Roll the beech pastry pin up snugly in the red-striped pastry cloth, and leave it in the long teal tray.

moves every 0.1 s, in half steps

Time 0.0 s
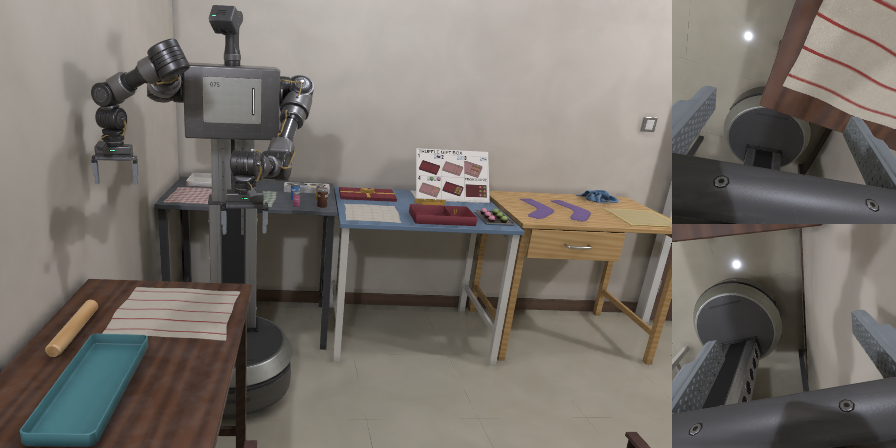C519 R324625677500600500401500483110e375522670 L439645629500600500401500483110e455608703

hold
hold
L498498497499500498500
L496498490498502497500
L493496485496502493500
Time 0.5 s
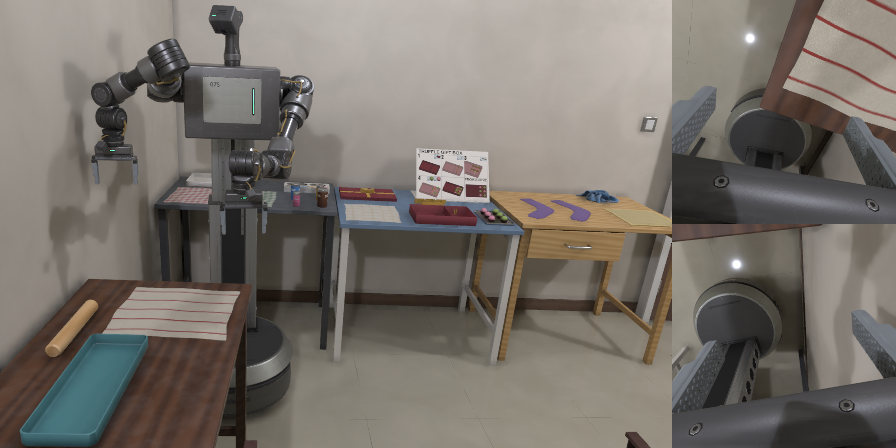C519 R324625677500600500401500483110e375522670 L439645628502600499401502483110e455607703

L492494479493504493500
L486492473492504491500
L481490469491506489500
L476486465488506488500
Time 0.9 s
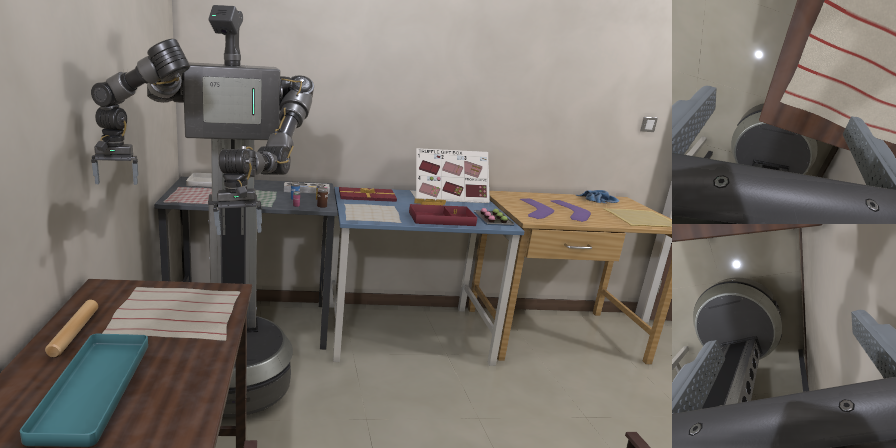C519 R324625677500600500401500483110e375522670 L436643622509599493401508487110e453603700

L471488464487508490500e495466480
L466486464485510491500e495462477
L458486467486512492500e493454476
L453488473488512496500e488450477
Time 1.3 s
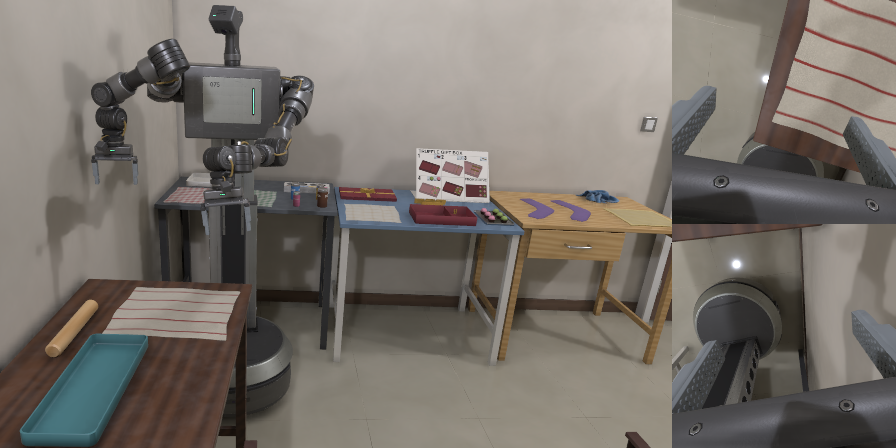C519 R324625677500600500401500483110e375522670 L428641615515597483401514492110e452595695

L450490479488516500500e488448477
L448494480488528503500e496452479
L452504480486548508500e507462481
L458514486488566512500e521474485
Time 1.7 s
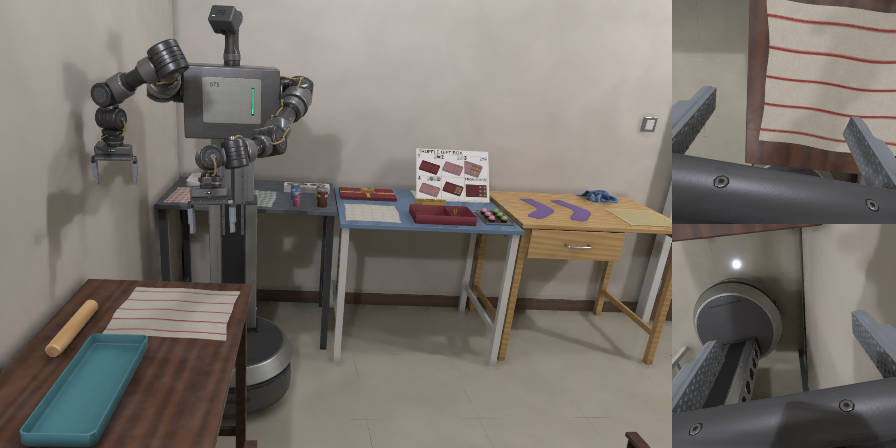C519 R324625677500600500401500483110e375522670 L418641611506595471402511517110e450585691

L466522502494574513500e529478487
L471528525501576516500e532480487
L481528549509576518500e534480486
L495516561515570517500e537476487
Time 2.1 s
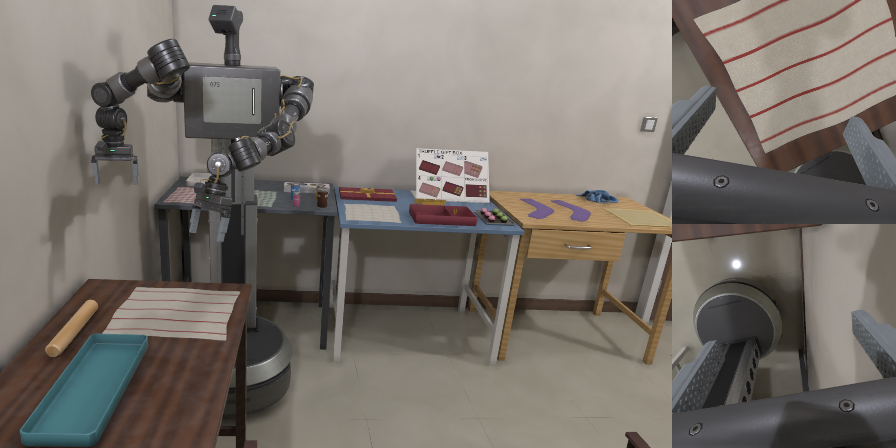C519 R324625677500600500401500483110e375522670 L413646617481595476423501564110e457581688

L516478530504558510500e542462484
L529436478484540501500e545448482
L532416452472530493500e547438481
L529422459472528489500e547440485
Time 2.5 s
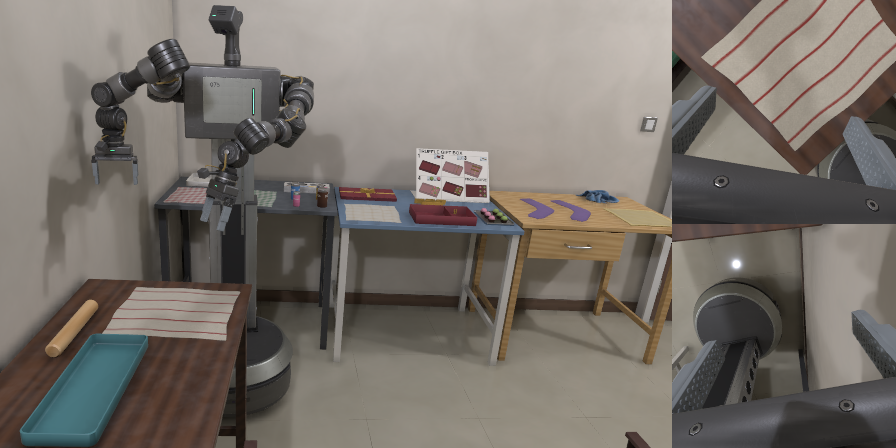C519 R324625677500600500401500483110e375522670 L418634614475593472444510582110e466572685

L529436478478530488500e549442489
L533454496487530487500e547442492
L542472512493528485500e547444492
L551486522499524484500e547442497
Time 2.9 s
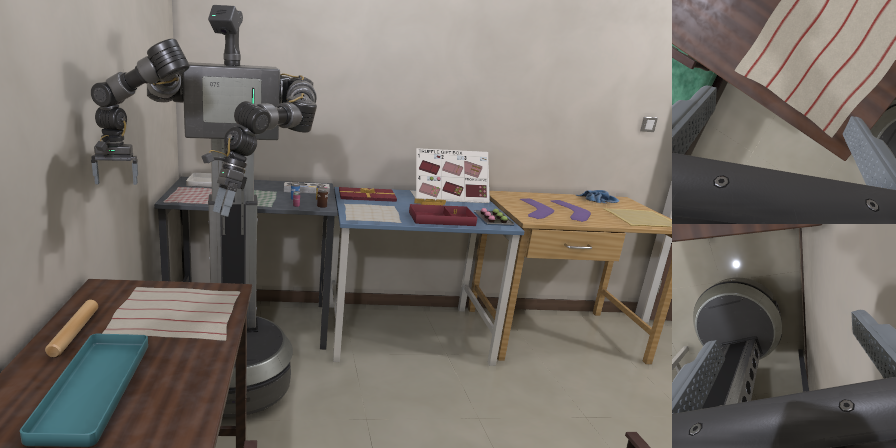C519 R324625677500600500401500483110e375522670 L425625613478593469464522591110e476559683

L560498533506522482500e541450498
L566504539511518484500e539450499
Re498500501 L570510546514514484500e538454505
L574514551517512485500e536458509
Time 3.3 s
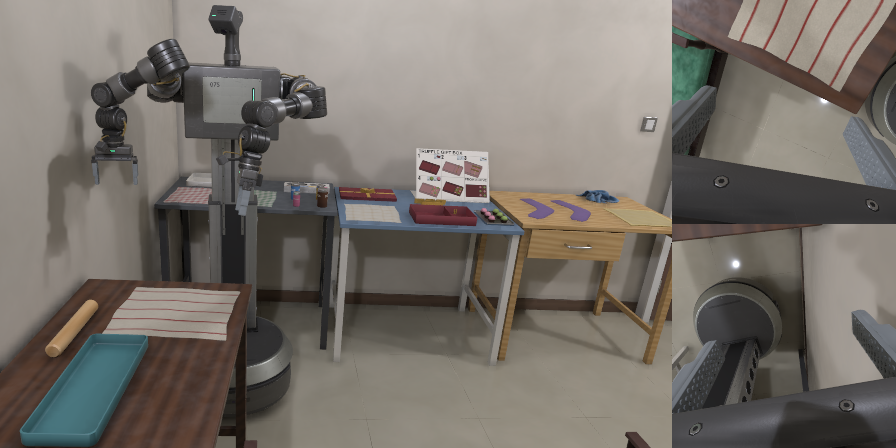C519 R324625677500600500401500483110e375522670 L439627622486597478478518596110e485549683

L576512552518508484500e530460507
L575512550519506486500e526462508
L569510547519504488500e524464509
L563508546517502490500e524472509
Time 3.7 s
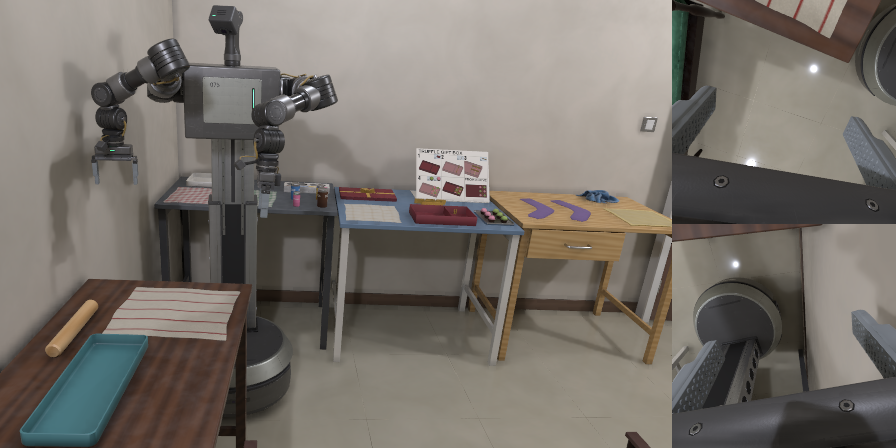C519 R324625677500600500401500483110e375522670 L455629632495600491483508598110e491541685

L554506542514500492500e518480506
L544506534512500493500e516480507
L535504526509500495500e510482505
L519502516507500496500e504494502
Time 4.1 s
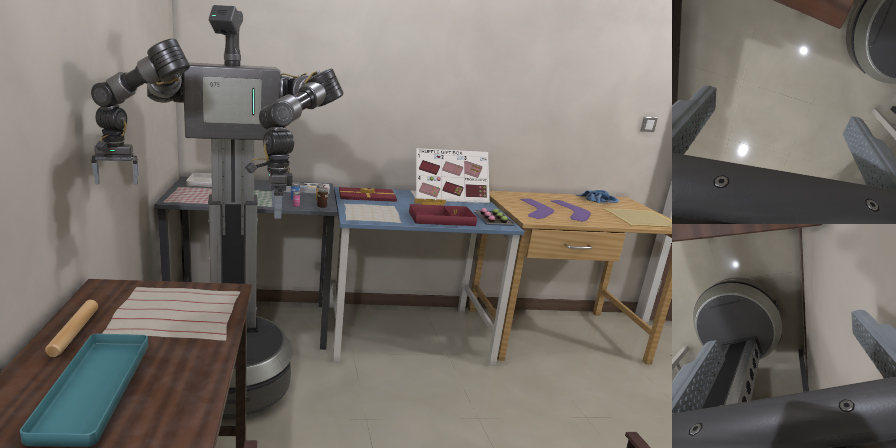C519 R324625677500600500401500483110e375522670 L463630638499600499483501599110e495537686

L510498508e500498500
hold
hold
hold
B500500502
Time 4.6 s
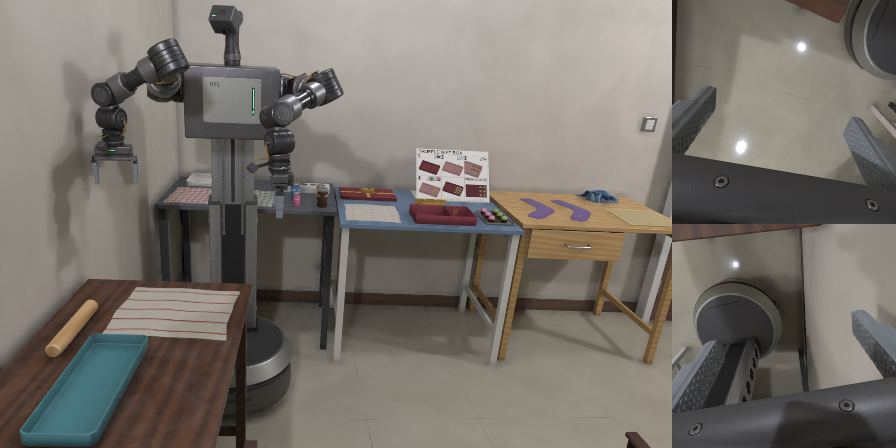C519 R324625677500600500401500483110e375522670 L464630639500600500483500599110e495537686

B501500508
B502500517
B504500526
R504498500 L504502500 B505500534
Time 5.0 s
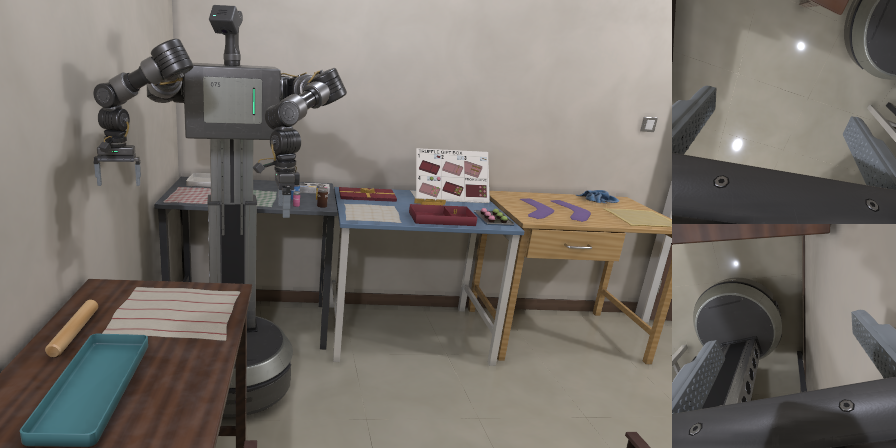C519 R329625673500600500402500478110e380522668 L470630641500600500478500598110e499537690

B506500542
R504500500 L504502502 B507500551
B507500557
B508501563
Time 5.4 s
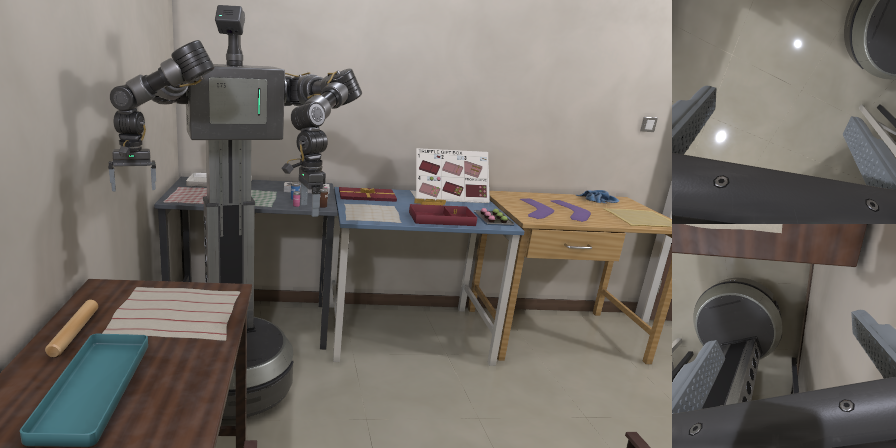C519 R347626660500600500407500464110e398522663 L491630650500600500465500594110e513537702

L501498502 B509501568
B510501572
R502498499 L503500501500498500500 B511501576
B511501581
